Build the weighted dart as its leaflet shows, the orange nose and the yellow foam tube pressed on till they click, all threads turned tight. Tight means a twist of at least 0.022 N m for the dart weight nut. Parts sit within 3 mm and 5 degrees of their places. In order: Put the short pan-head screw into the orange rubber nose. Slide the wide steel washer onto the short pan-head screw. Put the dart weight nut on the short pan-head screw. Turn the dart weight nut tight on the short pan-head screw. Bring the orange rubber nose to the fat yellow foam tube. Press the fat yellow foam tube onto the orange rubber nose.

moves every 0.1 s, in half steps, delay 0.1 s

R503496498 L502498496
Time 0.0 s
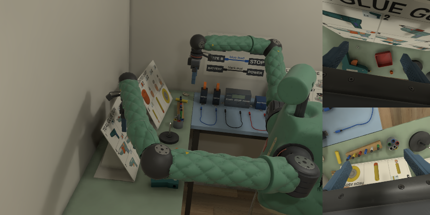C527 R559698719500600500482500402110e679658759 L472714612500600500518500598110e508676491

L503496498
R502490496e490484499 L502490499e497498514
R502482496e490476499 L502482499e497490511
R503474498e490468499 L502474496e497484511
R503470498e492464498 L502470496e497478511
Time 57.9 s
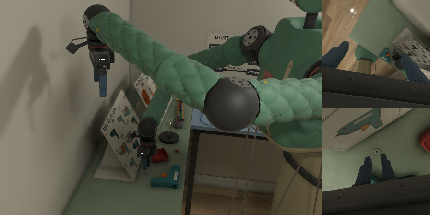C527 R496757589500600500541500591020e539677705 L456621514500600500472500596110e542584422

R484496443500490500500 B494500475
R482498442500490500500 B493500476
R483496442500490500500 B493500476
R482496444500490502500 B494500475
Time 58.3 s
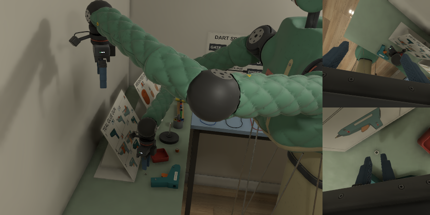C527 R496757589501600500541500591020e545683704 L456621529500600500480500598110e534583431

R481496444500490502500 B494500476
R483498446500492500500 B494500477
R483496444500492500500 B494500477
R484496444500490500500 B494500477
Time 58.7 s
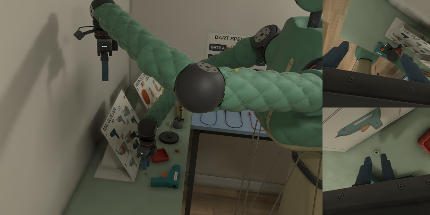C527 R496757589500600500541500591020e551687702 L456621544500600500487500599110e528583440

R484498448500490500500 B494500478
R484496450501492502500 B494501478
R485496450501492502500 B495501479
R487496452500492500500 B495500480
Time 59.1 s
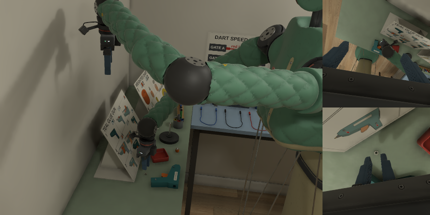C527 R496757589500600500541500591020e557690699 L458621558500600500494500600110e522583450

R484498453500492500500 B495500480
R486496454500492500500 B495500480
R485496454500492500500 B495500480
R487498456499494503500 B495500481
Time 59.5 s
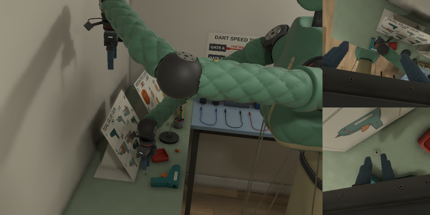C527 R496757589501600500541499591020e561692697 L460621570500600500500500600110e517583458

R487498458499494503500 B495500482
R487496460500492500500 B495500483
R488494462500492500500 B496500484
R489496461500494500500 B496500484
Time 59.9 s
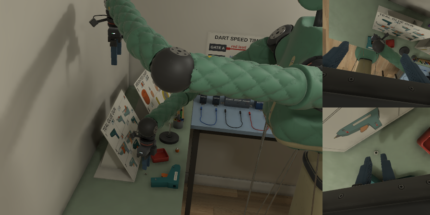C527 R496757590500600500541500591020e565693695 L463621581500600500505500600110e514583466

R490498465500494500500 B496500485
R490498465500494500500 B496500486
R490498467501496502500 B496500487
R492496471501496502500 B497500487
